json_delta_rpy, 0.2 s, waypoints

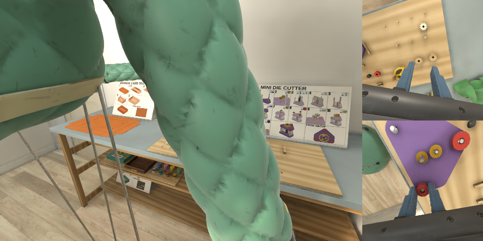R 593 -326 125, 0 0 -100, 98 -22 0, 23. L 708 14 191, 0 0 -100, 52 86 0, 33. Base. Camera -77 -389 458, 84 41 -36, 42 -91 -5

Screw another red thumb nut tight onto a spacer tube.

{"right": {"position": {"x": 0.5, "y": 2.0, "z": -0.3}, "rotation": {"roll": 0.3, "pitch": -0.3, "yaw": -17.5}, "grip": 0.30}, "left": {"position": {"x": -0.1, "y": 0.6, "z": 0.0}}, "base": {"forward": 0.0, "left": 0.1, "turn_left": 0.0}}
